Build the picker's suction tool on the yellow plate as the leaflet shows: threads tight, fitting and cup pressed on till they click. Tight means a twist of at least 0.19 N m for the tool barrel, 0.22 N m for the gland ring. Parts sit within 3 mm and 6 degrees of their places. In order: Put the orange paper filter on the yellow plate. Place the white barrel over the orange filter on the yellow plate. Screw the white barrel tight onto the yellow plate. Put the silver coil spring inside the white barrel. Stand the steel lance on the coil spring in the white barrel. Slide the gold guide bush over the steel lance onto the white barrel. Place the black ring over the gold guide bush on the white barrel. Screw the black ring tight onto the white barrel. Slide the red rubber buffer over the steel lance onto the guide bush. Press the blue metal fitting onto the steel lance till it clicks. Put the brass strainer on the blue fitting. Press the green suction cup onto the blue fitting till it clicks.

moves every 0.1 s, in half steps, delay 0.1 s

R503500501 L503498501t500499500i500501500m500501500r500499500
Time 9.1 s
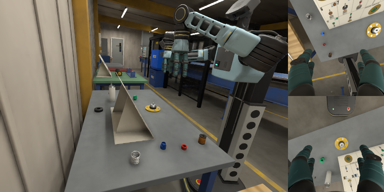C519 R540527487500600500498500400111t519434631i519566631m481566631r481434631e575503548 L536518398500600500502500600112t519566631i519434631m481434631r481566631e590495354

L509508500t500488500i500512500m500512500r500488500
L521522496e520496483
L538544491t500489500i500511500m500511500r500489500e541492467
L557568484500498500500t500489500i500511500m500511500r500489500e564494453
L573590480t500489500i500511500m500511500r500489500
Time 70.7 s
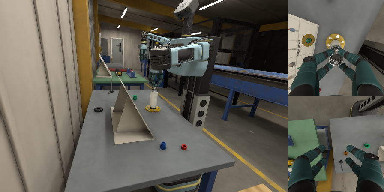C519 R495513599500600500521500402050t519467631i519533631m481533631r481467631e570474606 L521553477499600505583498555010t519512630i519487631m481487630r481513630e517506398

L502512499i502514494m502513494r502486493
L502512499i502514494m502513494r502486493
L502514499i502514494m502513494r502486494
L504514498i502514494m502513494r502486494
L504514498i502514494m502513495r502486494
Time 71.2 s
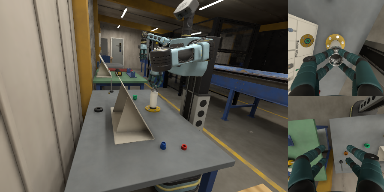C519 R495513599500600500521500402050t519467631i519533631m481533631r481467631e570474606 L521556477499600505583498555010t519512630i519487631m481487630r481513630e517507397

L502512499i502514494m502513495r502486494
L502512499i502514494m502513495r502486494
L502512499i502514494m502513494r502486494
L502512499i502514494m502513494r502486494
L502512499i502514494m502513494r502486494
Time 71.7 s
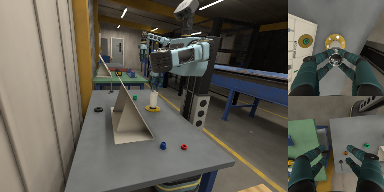C519 R495513599500600500521500402050t519467631i519533631m481533631r481467631e570474606 L521558477499600506583498555010t519512630i519487631m481487630r481513630e518508397

L504512498i502514494m502513495r502486494
L502498499i502514494m502512495r502486494
Li502514494m502512495r502487494
Li502514494m502512495r502487494
Li502514494m502512495r502487494
Li502514494m502512495r502486494
L504500498i502514494m502512495r502487494
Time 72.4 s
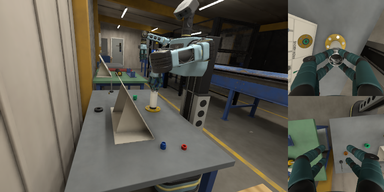C519 R495513599500600500521500402050t519467631i519533631m481533631r481467631e570474606 L521559477499600506583498555010t519512630i519487631m481487630r481513630e518508397

R501500497t500505500i500495500m500495500r500505500 Lt499494497i502511495m502510496r502489495
R489506492500496500500t500512500i500488500m500488500r500512500 Lt500498499i501504498m501504498r501496498
R471516484500490500500m500488500 Lt500501500i500499500m500499500r500501500
R441530470500482500500t500504499i500494499m500493499r500506499 Lt500503500i500497500m500497500r500503500
R412546458500474500500t500503500i500497500m500497500r500503500 L502496499t499505500i500495500m500495500r500505500
R392558448500468500500t500505499i500494499m500494499r500506499 L500480496500496500500t499512500i500488500m500487501r500512500
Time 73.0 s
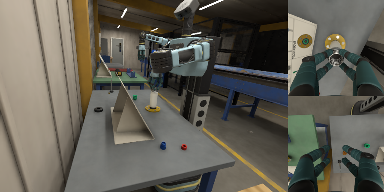C519 R487517596500600500529500404030t519477631i519523630m481523631r481477631e561475609 L521559477499600506583498555016t519516630i519483631m481484630r481516630e518508397

R379566441501464502500t500512497i500486496m500485496r500515496 L499458489500490500500t499513501i500487500m500486501r500513501
R373568438499462503500t500502499i500497499m500496499r500503499 L493436461500480500500t500509501i500492500m500491501r500508501
R370570437499460503500t500497501i500502501m500503501r500497501 L487420428499470498500t500503500i500497500m500497500
R369570435499460503500 L480416393499460498500t500499500i500501500m500501500r500499500
R368572433500460504500 L476416368498454496500r500499500
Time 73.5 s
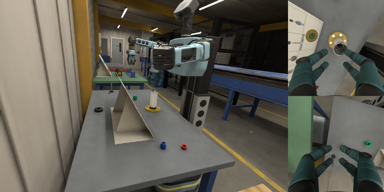C519 R462531585501600500553499415022t519480631i519519630m481519631r481481630e533486610 L519547468498600506575498567038t519527631i519473631m481473631r481527631e522503389

R368574433500460504500i500502501 L475420353498452496500
R371574434502460504500e371586434 L479424347498450496500
R372576436502460504500e377574420 L490428343498450496500
R372578436502460504500e384560407 L502434339496450497500
R378580440502462504500 L517440338496450497500
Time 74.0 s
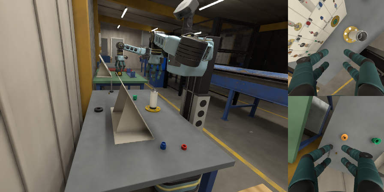C519 R436546573501600499574498432025t519479631i519521631m481521631r481479631e507503598 L514532438498600505549496587036t519526631i519474631m481474631r481526631e546495368

R390580445502464504500 L532444337496450497500
R419576457502468504500 L549450339495450496500
R447566471503476505500 L563456343495450496500
R472544485503484505500 L579462348495450496500
L588466353496450497500
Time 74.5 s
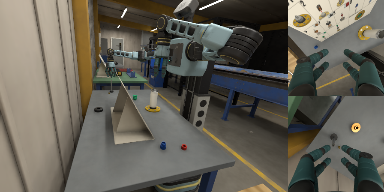C519 R420560565501600499586499448025t519479631i519521631m481521631r481479631e494508583 L522523407499600503517497599036t519526631i519474631m481474631r481526631e581490361

L594468356496450497500e673486543
L599472356496450497500e654490557
L600474360496450497500e640480569
R500500500 L602476359496450497500e628462580
L602476363496452497500e606436587
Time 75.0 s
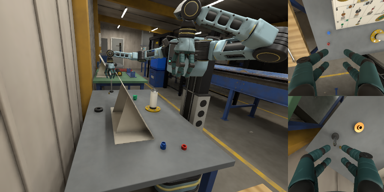C519 R419561565500600500586500450025t519479631i519521631m481521631r481479631e494509582 L540517379499600503483497598036t519526631i519474631m481474631r481526631e614486371

L599474369496454497500e583432581
L583476391495462498500e555448562
L566482414495470498500
L544490446495480498500
L525494469
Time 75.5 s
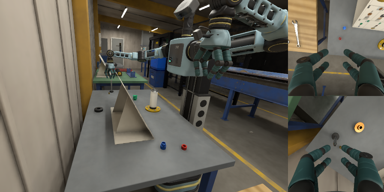C519 R419561565500600500586500450025t519479631i519521631m481521631r481479631e494509582 L555513358499600501459499591036t519526631i519474631m481474631r481526631e625477383

hold
hold
hold
L503500501
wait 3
L503500501
hold
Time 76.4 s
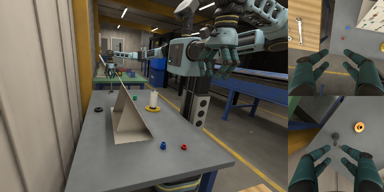C519 R419561565500600500586500450025t519479631i519521631m481521631r481479631e494509582 L556513357500600500457500590036t519526631i519474631m481474631r481526631e626477383

hold
R498512501
R496526500
R496546500
R498564501
R501574502
R503578501
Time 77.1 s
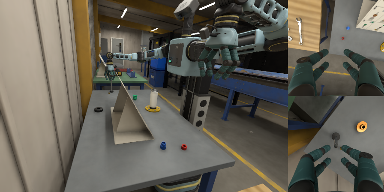C519 R418569565500600500586500450025t519479631i519521631m481521631r481479631e493512580 L556513356500600500457500590036t519526631i519474631m481474631r481526631e626477384

R503568501
R503556501
R503534501
R503518501
hold
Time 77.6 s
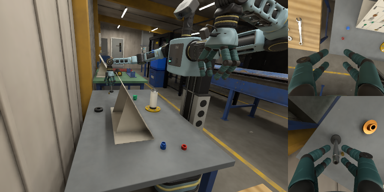C519 R418581565500600500586500450025t519479631i519521631m481521631r481479631e493515578 L556513356500600500457500590036t519526631i519474631m481474631r481526631e626477384

hold
hold
Rt500506500i500495500m500495500r500505500
hold
Ri500495500m500494500r500505500
Rt500506500i500495500m500494500r500505500
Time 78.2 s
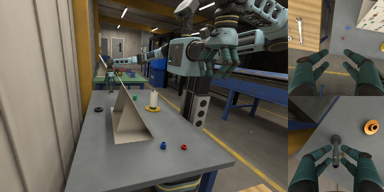C519 R418581565500600500586500450017t519484631i519517631m481517631r481483631e493515578 L556513356500600500457500590036t519526631i519474631m481474631r481526631e626477384

Rt500506500i500495500m500495500r500505500
Rt500506500i500495500m500495500r500505500
Rt500501500i500498500m500494500r500505500
Ri500500499m500495500r500505500
Ri500500499m500494500r500505500
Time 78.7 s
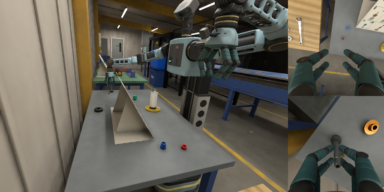C519 R418581565500600500586500450009t519488632i519514632m481510631r481489631e493515578 L556513356500600500457500590036t519526631i519474631m481474631r481526631e626477384

Rm500495500r500505500
Rt500502499i500499500m500498500r500503500
Rt500505498i500494498m500495497r500504498
Rt500508497i500489496m500491495r500509495
Rt500510496i500485494m500488493r500512493
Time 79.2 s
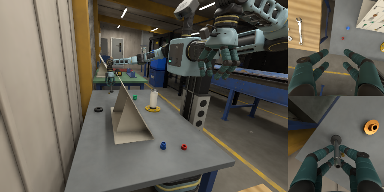C519 R418581565500600500586500450008t519489631i519514631m481506631r481493631e493515578 L556513356500600500457500590036t519526631i519474631m481474631r481526631e626477384

Rr500511494
hold
Rr500511495
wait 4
R501496502
hold
hold
hold
R504476498
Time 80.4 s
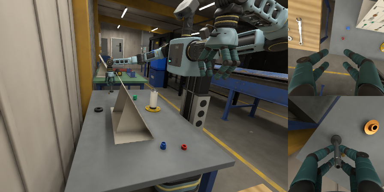C519 R418581565500600500586500450007t519490631i519513631m481505630r481494630e493515578 L556513357500600500457500590036t519526631i519474631m481474631r481526631e626477384

R507452496500498500500
R526424480500486500500
R549408461500472500500
R579410436502460499500
R603420417501454497500
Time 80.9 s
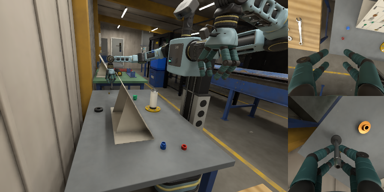C519 R422569561499600500590501457007t519490631i519513631m481505630r481494630e497512585 L556513357500600500457500590036t519526631i519474631m481474631r481526631e626477384

R621434403501450497500
R629442397501450497500
R632448395500450496500
R633452392500450496500
R633454392498448496500
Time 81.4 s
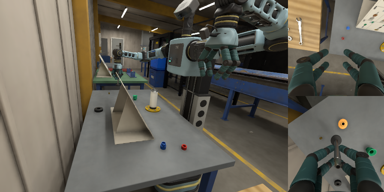C519 R445557542498600501599502489007t519490631i519513631m481505630r481494630e502509592 L556513356500600500457500590036t519526631i519474631m481474631r481526631e626477383

R633454392498448496500
R633454392500448496500
R632454390500448496500e463502459
R632454390500448496500e451484449
R633454392500448496500e442464440
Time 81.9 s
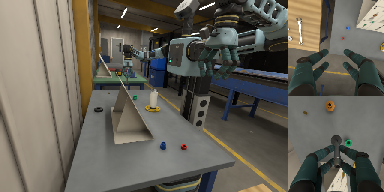C519 R470548520499600501597501523007t519490631i519513631m481505630r481494630e498509587 L556513356500600500457500590036t519526631i519474631m481474631r481526631e626477383

R633454392500448496500e434448426
R634456394501450497500e430440405
R634456394501450497500e431436389
R634458394501448497500e438428368
R634462394500448496500e447434352
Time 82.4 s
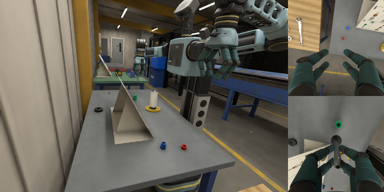C519 R496539498499600502584500555007t519490631i519513631m481505630r481494630e484498568 L556513356500600500457500590036t519526631i519474631m481474631r481526631e626477383

R634466394500448496500
R632478398500450496500
R624492404499454498500
R592518430499462498500
R559538458498470496500
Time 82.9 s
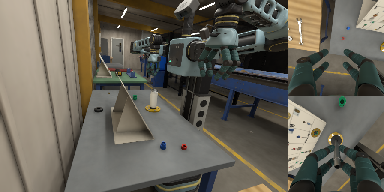C519 R520534477500600503561498579007t519490631i519513631m481505630r481494630e480491537 L556513356500600500457500590036t519526631i519474631m481474631r481526631e626477383

R529536482498480496500
R513522495
hold
Rt499508497i500485494
hold
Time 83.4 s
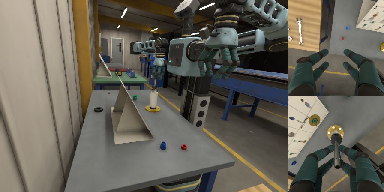C519 R525540473501600502552498586007t519490631i519513631m481505630r481494630e480493534 L556513356500600500457500590036t519526631i519474631m481474631r481526631e626477383

hold
hold
hold
R500500504
hold
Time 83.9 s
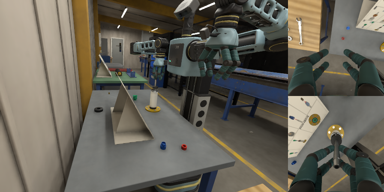C519 R525540473501600502552498586006t518490631i519513631m481505630r481494630e480493534 L556513356500600500457500590036t519526631i519474631m481474631r481526631e626477383

hold
hold
R500502504499500503500
R498506505497500504500
R498510505
R498512505497500504500
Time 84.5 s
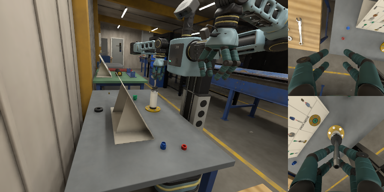C519 R525541474500600501552499586006t518490631i519513631m481505630r481494630e480493534 L556513356500600500457500590036t519526631i519474631m481474631r481526631e626477383

R500512504
R502512504
R502512504
R502514504
R501514502
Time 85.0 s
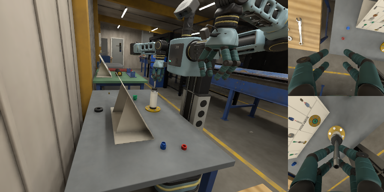C519 R525543474499600501552500586006t518490631i519513631m481505630r481494630e480495535 L556513356500600500457500590036t519526631i519474631m481474631r481526631e626477383

R501514502t501508497i499486494
R501512502i499486494
R501512502i499486494
R502514504i499486494
R502514504i498486494
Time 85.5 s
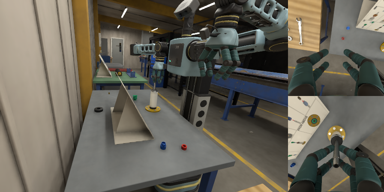C519 R524546474499600501552500586007t519490631i519513631m481505630r481494630e480496535 L556513356500600500457500590036t519526631i519474631m481474631r481526631e626477383

R502514504i498486494
R501512502i499486494
R501514502i499486494
R501514502i499486494
R502514504i499486494
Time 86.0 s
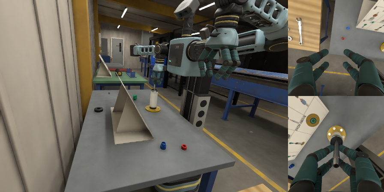C519 R524549474499600501552500586007t519490631i519513631m481505630r481494630e480497535 L556513356500600500457500590036t519526631i519474631m481474631r481526631e626477383

R502512504i499486494
R502510504i499486494
Ri499486494
Ri499486494
Ri499486494
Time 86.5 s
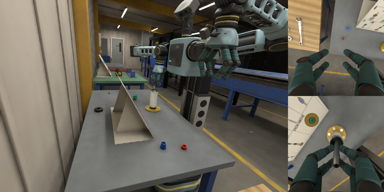C519 R525551474499600501552500586007t519490631i519513631m481505630r481494630e480498535 L556513356500600500457500590036t519526631i519474631m481474631r481526631e626477383

Ri499486494
Ri499486494
Ri499486494
R501500502t500504498i499493497m500494497r500506497
Rt500499500i500501500m500501500r500501500
Rt500498500i500502500m500502500r500498500
Rt500496500i500504500m500504500r500496500
Rt500490500i500510500m500512500r500488500
Ri500511500m500513501r500488501
Ri500506500
Ri500499500m500506500r500494500
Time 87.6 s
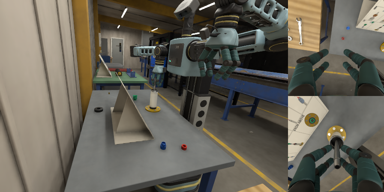C519 R524551474498600501552500586027t519480631i519523631m481517631r481483631e480498535 L556513356500600500457500590036t519526631i519474631m481474631r481526631e626477383

Ri500497500r500497500
hold
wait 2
R501488502
R501470502
R501438502
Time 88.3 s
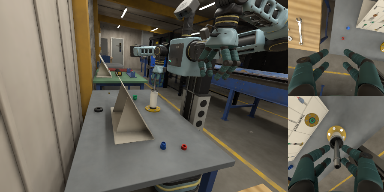C519 R524551474499600501552500586026t519479631i519521631m481521631r481479631e480497535 L556513356500600500457500590036t519526631i519474631m481474631r481526631e626477383

R502404504
R489390517500508500500
R464396539500520500500e497432556
R436430567499532498500e501448601
R415474592499538498500
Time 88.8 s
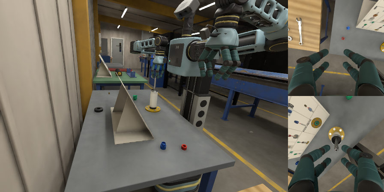C519 R521533477498600500557501582026t519479631i519521631m481521631r481479631e480487542 L556514356499600500457500590036t519526631i519474631m481474631r481526631e626477383

R403514607499542498500 L500498504
R400542615502542499500
R401558617502544499500
R404566618503544501500
R405570617503544501500
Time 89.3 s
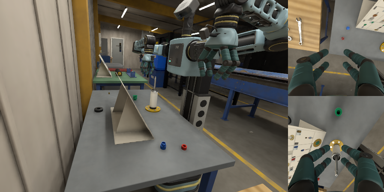C519 R502537497500600499577500563026t519479631i519521631m481521631r481479631e487492574 L556513356499600500457500590036t519526631i519474631m481474631r481526631e626477383

R406574619501544502500
R406576619501544502500
R406576619501544502500
R406576619503542501500
R406576619504544503500
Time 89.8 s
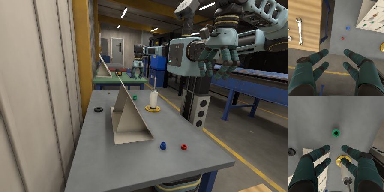C519 R483552519501600499593500538026t519479631i519521631m481521631r481479631e503497595 L556513356499600500457500590036t519526631i519474631m481474631r481526631e626477383

R406578619502544504500
R408580618501544502500
R408580618501544502500
R410582617501544502500
R413586613502542504500
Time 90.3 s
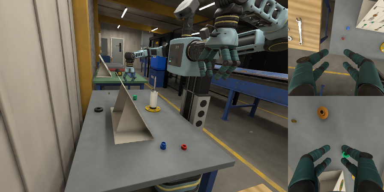C519 R465567541501600499600499509026t519479631i519521631m481521631r481479631e511499601 L556513356499600500457500590036t519526631i519474631m481474631r481526631e626477383

R418588606502540504500
R433584587502536504500
R454576563501530502500
R475558538501520502500
hold
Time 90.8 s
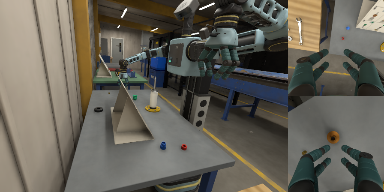C519 R451583558501600499599499484026t519479631i519521631m481521631r481479631e510502600 L556513357499600500457500590036t519526631i519474631m481474631r481526631e626477383

hold
R502506504
R501502502501502502500
hold
hold
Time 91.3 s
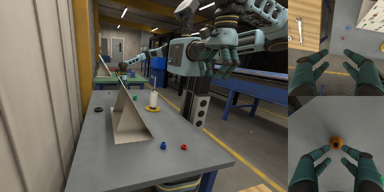C519 R450586560500600500598500481026t519479631i519521631m481521631r481479631e509503599 L556513356500600500457500590036t519526631i519474631m481474631r481526631e626477383

hold
R502512499
R502526499
R502538499
R503540501
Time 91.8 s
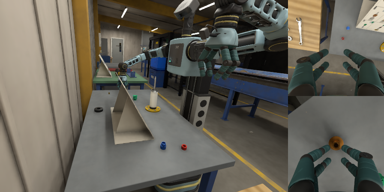C519 R450589560500600500598500481026t519479631i519521631m481521631r481479631e509504599 L556513356500600500457500590036t519526631i519474631m481474631r481526631e626477383

R503530501
hold
hold
hold
hold
hold
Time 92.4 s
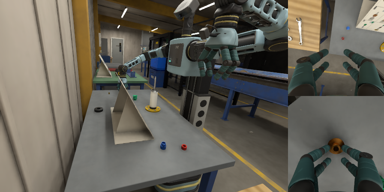C519 R450593560500600500598500481026t519479631i519521631m481521631r481479631e508506598 L556513356500600500457500590036t519526631i519474631m481474631r481526631e626477383

hold
R502498499
R504498498
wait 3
Rt500506500i500495500m500495500r500505500
Rm500491500
Rt500506500i500495500m500496500r500505500
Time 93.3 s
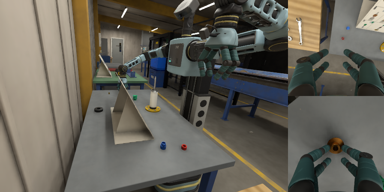C519 R450593559500600500598500481022t519481631i519519631m481519631r481481631e508505598 L556513356500600500457500590036t519526631i519474631m481474631r481526631e626477383

Rt500501500i500495500m500496500r500505500
Ri500499500m500496500r500505500
Rt499504499i500497499m500498499r500502499
Rt499508497i500492496m500493497r500506497
Rt500511496i500486494m500489495r500511495
